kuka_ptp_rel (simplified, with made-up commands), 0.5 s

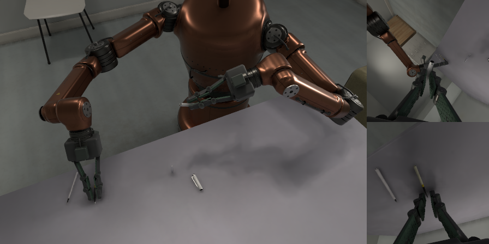R joints 100 46 -53 42 -94 66 162, 977 -162 774, 50 31 -81, -54 84 -1, 15. L joints 69 67 -15 116 -89 54 -149, 663 56 955, 51 -79 -34, 64 61 -46, 10. Torso joints 94. Camera 1237 242 1585, -60 -23 -77, -36 93 -1

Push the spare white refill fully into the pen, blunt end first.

R: PTP_REL {A1 2.54, A2 0.85, A3 -0.65, A4 -2.85, A5 -1.23, A6 1.06, A7 3.19}
R: GRIP(22.0)
L: GRIP(0.1)
